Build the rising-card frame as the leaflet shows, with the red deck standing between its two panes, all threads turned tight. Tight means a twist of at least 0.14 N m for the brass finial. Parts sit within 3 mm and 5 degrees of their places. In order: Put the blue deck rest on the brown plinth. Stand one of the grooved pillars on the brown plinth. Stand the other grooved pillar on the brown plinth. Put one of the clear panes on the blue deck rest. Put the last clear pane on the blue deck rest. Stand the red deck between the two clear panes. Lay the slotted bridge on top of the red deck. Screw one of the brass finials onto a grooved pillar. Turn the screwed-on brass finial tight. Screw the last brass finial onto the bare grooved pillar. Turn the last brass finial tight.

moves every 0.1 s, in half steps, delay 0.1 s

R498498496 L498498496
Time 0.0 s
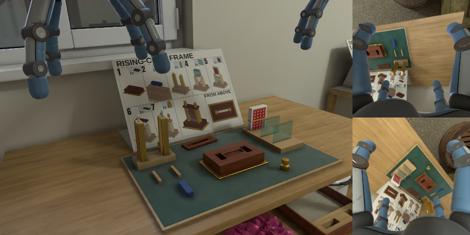C520 R596515415500600500412500453195t500390679i609500679m500609679r391500679e656425332 L469514352509600503454507411195t500610679i610500679m500390679r390500679e407457263

B500498504
B500492516
R500498498 L500500498 B500485532
L502500500 B499478546
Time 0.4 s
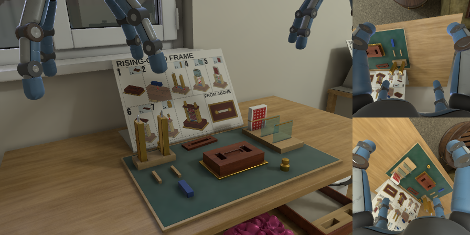C520 R591514418500600500413500450195t500390679i609500679m500609679r391500679e656425335 L467514351509600503457507410195t500610679i610500679m500390679r390500679e408457261

B499472557
B500468564
B501466568
B501467568
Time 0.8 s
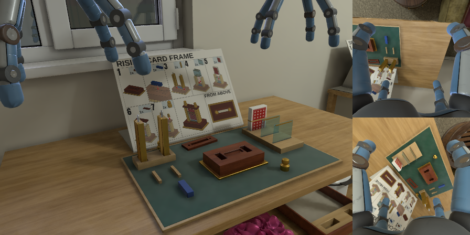C520 R570515433500600500424500435195t500390679i609500679m500609679r391500679e648425361 L460514345508600504474507404195t500610679i610500679m500390679r390500679e417457247

B500469565
B500473557
B500479545
B500486531
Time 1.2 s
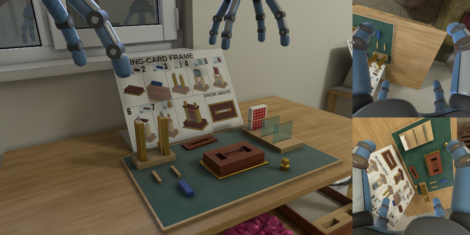C520 R545515445500600500437500422195t500390679i609500679m500609679r391500679e635425389 L453514338508600506492507401195t500610679i610500679m500390679r390500679e429457232

B500493516
R500496496
hold
hold
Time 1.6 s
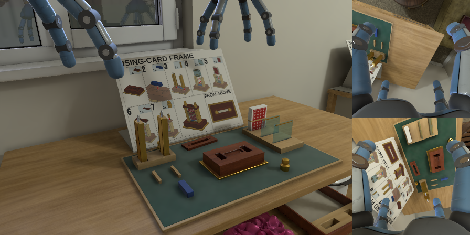C520 R539515446500600500440500420195t500390679i609500679m500609679r391500679e629425397 L452514335507600506496507400195t500610679i610500679m500390679r390500679e434457227

hold
hold
R495508487500498500500t500504500i496500500m500496500r504500500
R485518470t500509500i491500500m500491500r509500500
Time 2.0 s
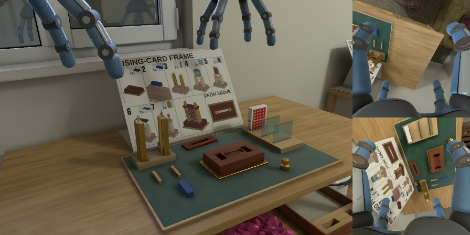C520 R539515446500600500440500420195t500391679i609500679m500609679r391500679e629425397 L452514335507600506496507400195t500610679i610500679m500390679r390500679e434457228

R472534446500494500500t500511500i489500500m500489500r511500500
R462550425500492500500t500509500i489500500m500489500r511500500
R456560414502492500500t500507500i489500500m500489500r511500500
R452564412502490500500t500506500i489500500m500489500r511500500
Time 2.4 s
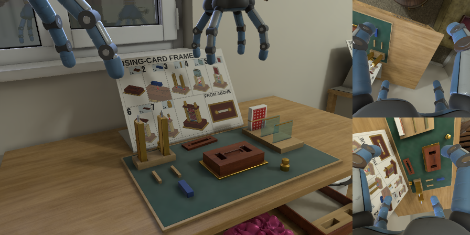C520 R532524434500600500444500417172t500404679i595500679m500595679r405500679e627430395 L452514335507600506496507400195t500610679i610500679m500390679r390500679e434457228

R452564412500490500500t500506500i489500500m500489500r511500500
R454564410500490500500t500506500i489500500m500489500r511500500
R454564410500490500500t500507500i489500500m500489500r511500500
R454564410500490502500t500508500i489500500m500489500r511500500
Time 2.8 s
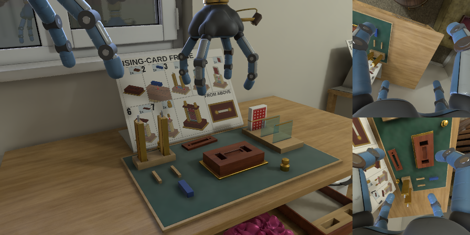C520 R522539415501600500451500413150t500412679i581500679m500581679r419500679e620439391 L452514335507600506496507400195t500610679i610500679m500390679r390500679e434457228

R454564410500490502500t500509500i489500500m500489500r511500500
R452564410500490500500t500509500i489500500m500489500r511500500e451546474
R452564410500490500500t500509500i488500500m500488500r512500500
R454564410500492500500t500509500i488500500m500488500r512500500
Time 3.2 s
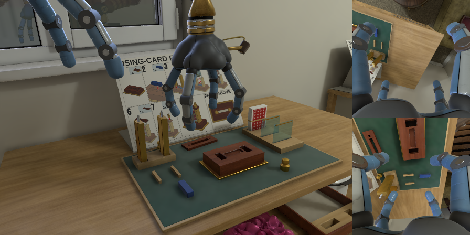C520 R511554396500600499458500409125t500423679i568500679m500568679r432500679e610449386 L452514335507600506496507400195t500610679i610500679m500390679r390500679e434457228

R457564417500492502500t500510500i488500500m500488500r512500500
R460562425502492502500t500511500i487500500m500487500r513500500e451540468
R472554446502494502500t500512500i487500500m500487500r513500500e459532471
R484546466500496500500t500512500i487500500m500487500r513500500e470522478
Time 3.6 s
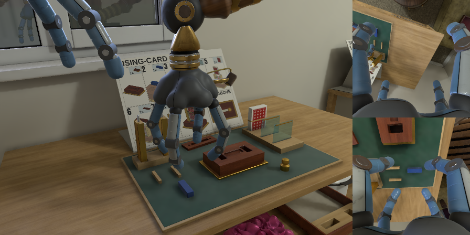C520 R502568379500600500463500407096t500436679i552500679m500552679r447500679e599457380 L452514335507600506496507400195t500610679i610500679m500390679r390500679e434457228

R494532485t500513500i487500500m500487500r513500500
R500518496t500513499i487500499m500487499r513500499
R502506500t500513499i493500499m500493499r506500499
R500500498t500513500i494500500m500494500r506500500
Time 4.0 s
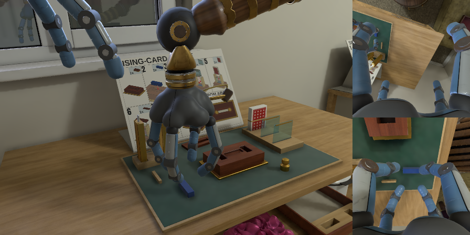C520 R500575376501600500464500407064t500453679i537500679m500537679r463500679e595461377 L452514335507600506496507400195t500610679i610500679m500390679r390500679e434457228

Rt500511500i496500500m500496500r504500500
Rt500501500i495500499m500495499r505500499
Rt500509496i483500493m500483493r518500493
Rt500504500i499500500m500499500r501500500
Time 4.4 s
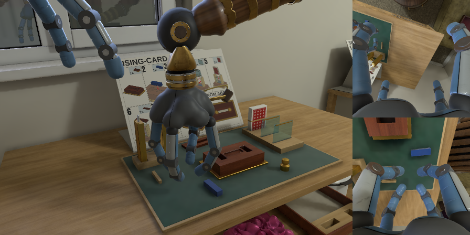C520 R500575376500600500464500407048t500463679i531500678m500531678r469500678e595461377 L452514335507600506496507400195t500610679i610500679m500390679r390500679e434457228

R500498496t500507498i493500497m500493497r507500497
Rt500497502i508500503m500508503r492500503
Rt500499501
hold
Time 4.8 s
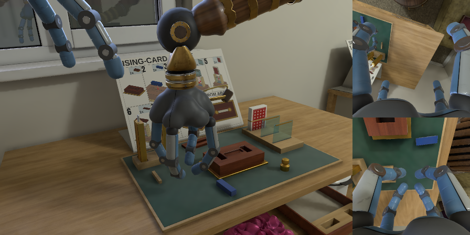C520 R500575376500600500464500407039t500468678i527500677m500527677r473500677e595461377 L452514335507600506496507400195t500610679i610500679m500390679r390500679e434457228

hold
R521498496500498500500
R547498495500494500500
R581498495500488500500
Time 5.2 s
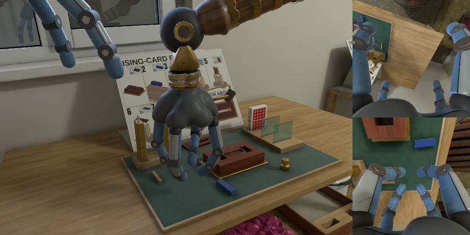C520 R503575376500600500465500406044t500468678i532500678m500532678r469500678e596460377 L451514335507600506496507400195t500610679i610500679m500390679r390500679e434457228

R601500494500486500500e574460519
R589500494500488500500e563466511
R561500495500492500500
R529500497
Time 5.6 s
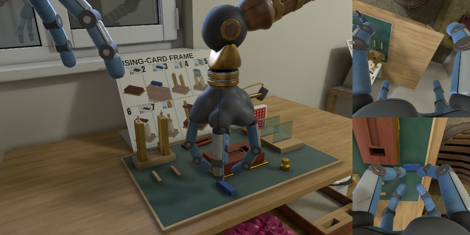C520 R522575375500600500474500403044t500468678i532500678m500532678r468500678e611453381 L452514335507600506496507400195t500610679i610500679m500390679r390500679e434457228

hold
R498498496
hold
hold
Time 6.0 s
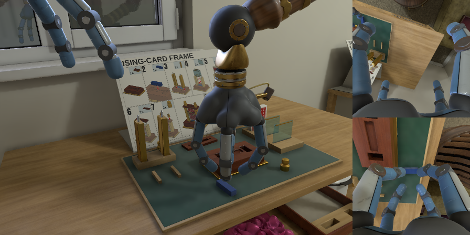C520 R524575375500600500475500403044t500468678i532500678m500532678r468500678e613451381 L451514335507600506496507400195t500610679i610500679m500390679r390500679e434457228

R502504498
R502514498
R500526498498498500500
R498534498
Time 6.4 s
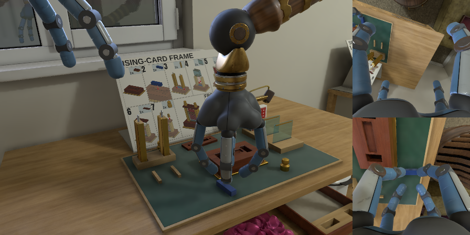C520 R524577375500600500475500403044t500468678i532500678m500532678r468500678e612451381 L452514335507600506496507400195t500610679i610500679m500390679r390500679e434457228

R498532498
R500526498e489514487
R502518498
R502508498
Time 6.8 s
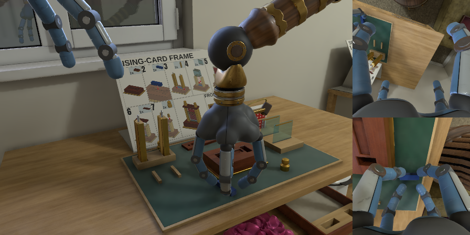C520 R524584375500600499475499403044t500468678i532500678m500532678r468500678e609454380 L451514335507600506496507400195t500610679i610500679m500390679r390500679e434457228

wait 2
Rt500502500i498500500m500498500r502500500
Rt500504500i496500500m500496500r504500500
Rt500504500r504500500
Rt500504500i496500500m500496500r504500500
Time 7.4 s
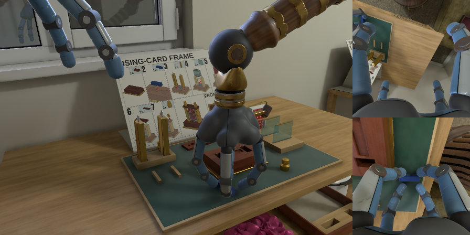C520 R524585375500600499476499403040t500470678i530500679m500530679r470500679e609454379 L452514335507600506496507400195t500610679i610500679m500390679r390500679e434457228

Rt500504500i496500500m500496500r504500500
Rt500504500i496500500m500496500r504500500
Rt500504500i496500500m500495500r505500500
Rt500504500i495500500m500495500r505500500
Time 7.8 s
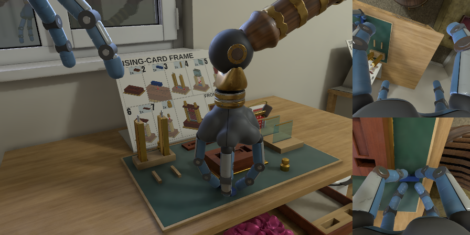C520 R524585375500600499476499403030t500476678i525500679m500525679r475500679e609454379 L452514335507600506496507400195t500610679i610500679m500390679r390500679e434457228

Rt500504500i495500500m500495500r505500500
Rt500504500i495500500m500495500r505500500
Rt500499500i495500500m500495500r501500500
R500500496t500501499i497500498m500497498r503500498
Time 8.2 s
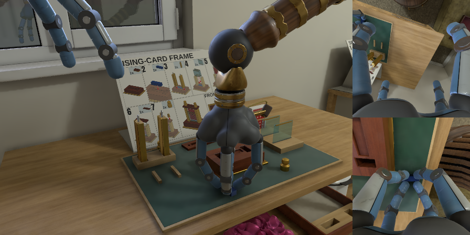C520 R524585375500600499476499403021t500480679i521500679m500520679r480500679e609454379 L452514335507600506496507400195t500610679i610500679m500390679r390500679e434457228

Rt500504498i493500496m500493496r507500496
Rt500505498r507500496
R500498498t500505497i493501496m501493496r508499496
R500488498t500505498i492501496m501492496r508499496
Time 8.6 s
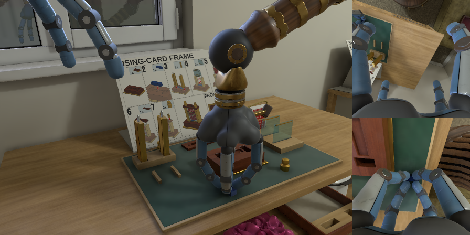C520 R524585375500600499476499403016t500482678i518499678m499517678r482501678e609454379 L452514335507600506496507400195t500610679i610500679m500390679r390500679e434457228

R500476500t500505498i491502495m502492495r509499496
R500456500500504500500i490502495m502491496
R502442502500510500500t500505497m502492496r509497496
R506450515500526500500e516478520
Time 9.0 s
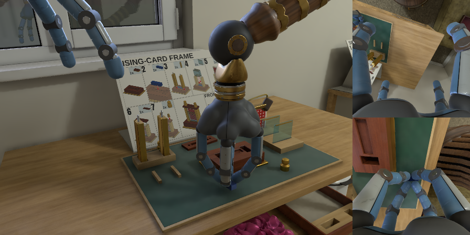C520 R524580375500600499474499403013t500483677i517497677m498516677r484503677e611452381 L452514335507600506496507400195t500610679i610500679m500390679r390500679e434457228

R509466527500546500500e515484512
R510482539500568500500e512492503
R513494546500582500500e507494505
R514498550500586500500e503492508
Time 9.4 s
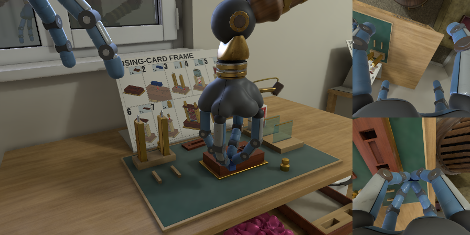C520 R526572381500600499444499417012t500484677i516496677m497515677r484503678e616449383 L452514335507600506496507400195t500610679i610500679m500390679r390500679e434457228

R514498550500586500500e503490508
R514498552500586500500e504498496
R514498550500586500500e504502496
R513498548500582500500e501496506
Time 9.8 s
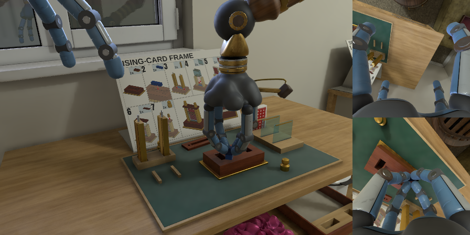C520 R528572393500600499405499470012t500484677i516496677m497515677r484503678e618447383 L452514335507600506496507400195t500610679i610500679m500390679r390500679e434457228

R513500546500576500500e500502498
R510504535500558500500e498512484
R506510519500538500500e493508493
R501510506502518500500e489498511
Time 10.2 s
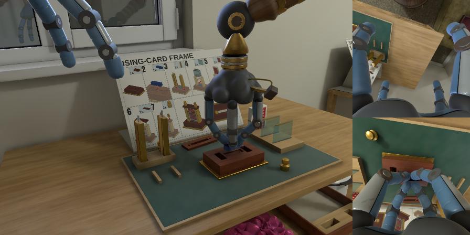C520 R531573403499600499403500525012t500484677i516496677m497515677r484503678e618448382 L452514335507600506496507400195t500610679i610500679m500390679r390500679e434457228

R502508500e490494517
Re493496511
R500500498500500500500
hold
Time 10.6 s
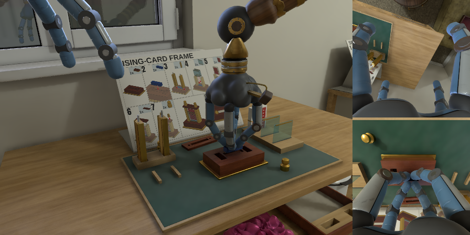C520 R531575404499600500406500533012t500484677i516496677m497515677r484503678e617447384 L452514335507600506496507400195t500610679i610500679m500390679r390500679e434457228

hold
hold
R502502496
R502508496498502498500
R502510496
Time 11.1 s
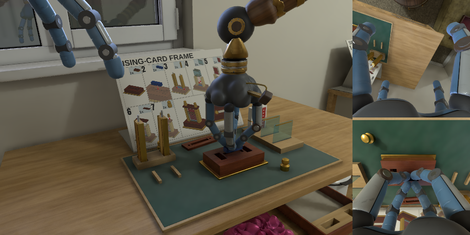C520 R531575404499600499406500533012t500484677i516496677m497515677r484503678e617447384 L452514335507600506496507400195t500610679i610500679m500390679r390500679e434457228

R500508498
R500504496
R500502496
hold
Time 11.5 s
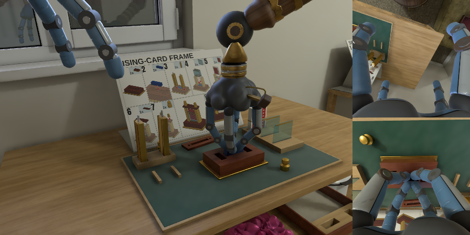C520 R532577404500600499406501534012t500484677i515496677m497515677r484503678e615448383 L452514335507600506496507400195t500610679i610500679m500390679r390500679e434457228

hold
Rt500504498i493504496r508497495
Rt500500499i498504498m503498497r503497497
Rt500492501i507504501m503507500r493497500
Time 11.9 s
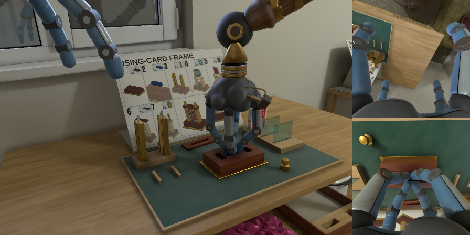C520 R532577404500600499406501534012t500484677i516496677m497516677r484503677e615448383 L452514335507600506496507400195t500610679i610500679m500390679r390500679e434457228

Rt500487502i514504502m503514502r487497501
Rt500488502i514504502m502515503r485497502
Rm501509502r491499502
Ri504500501
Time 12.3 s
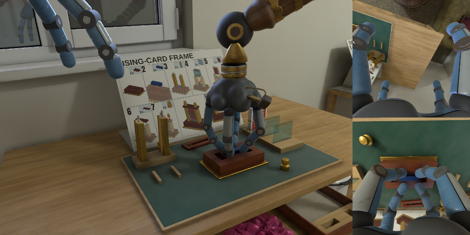C520 R532577404500600499406501534038t500471679i528500678m500529679r472500678e615448383 L452514335507600506496507400195t500610679i610500679m500390679r390500679e434457228

hold
R500496498
R500486498
R500472498500498500500
R496454500500494500500
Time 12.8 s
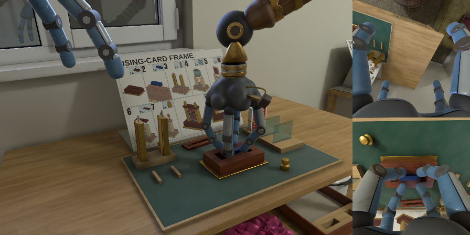C520 R532576404500600499406501534041t500470679i531500679m500530679r470500679e616448384 L452514335507600506496507400195t500610679i610500679m500390679r390500679e434457228

R488440501500488500500
R469438507500468500500
R448446512500446502500
R430454516500430502500
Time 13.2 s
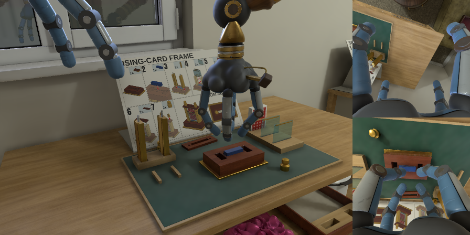C520 R528565405500600499402500521041t500470679i531500679m500530679r470500679e617442390 L452514335507600506496507400195t500610679i610500679m500390679r390500679e434457228

R419458519500420500500
R415458518500416500500
R417458519502414502500
R419458519502414502500
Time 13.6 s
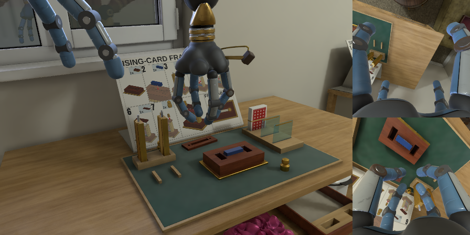C520 R511556409501600499407500464041t500470679i531500679m500530679r470500679e601432407 L451514336507600506496506400195t500610679i610500679m500390679r390500679e434457228

R419460519500418502500
R424470517500424502500e407450542
R436484515502434502500
R457514509502454502500
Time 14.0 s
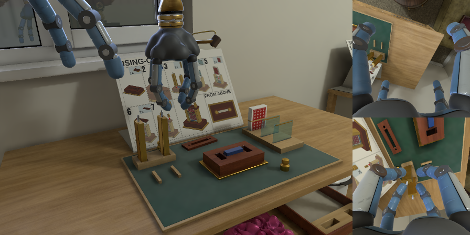C520 R494548413500600499446500416041t500470679i531500679m500530679r470500679e581420419 L452514335507600506496507400195t500610679i610500679m500390679r390500679e434457228

R477546503500474500500
R494564499
R500566496
R502552496502500502500
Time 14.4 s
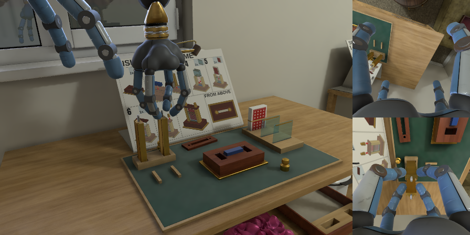C520 R487556415500600499468499405041t500470679i531500679m500530679r470500679e570422418 L451514335507600506496507400195t500610679i610500679m500390679r390500679e434457228

R502532498
R502514498
hold
hold
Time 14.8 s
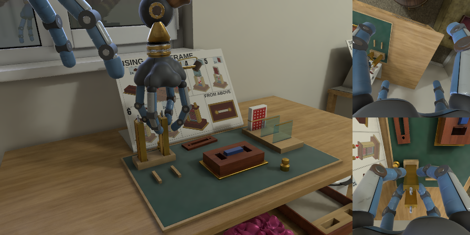C520 R487565415500600499468499405041t500470679i531500679m500530679r470500679e568427415 L452514335507600506496507400195t500610679i610500679m500390679r390500679e434457228

hold
R498496496
hold
R498496498
R498496498
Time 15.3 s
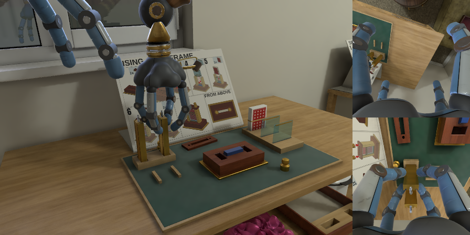C520 R487565415499600500468500405041t500470679i531500679m500530679r470500679e568427415 L452514335507600506496507400195t500610679i610500679m500390679r390500679e434457228

hold
R500498496
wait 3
Rt500503500i497500500m500497500r503500500
Rt500505500i494500500m500495500r505500500
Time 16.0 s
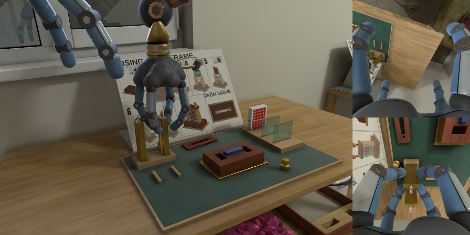C520 R487565415499600500468500405041t500470679i531500679m500530679r470500679e568427415 L452514335507600506496507400195t500610679i610500679m500390679r390500679e434457228

Rt500505500m500495500r506500500
Rt500505500i494500500m500495500r506500500
Rt500505500i494500500m500495500r506500500
Rt500505500i494500500m500494500r506500500
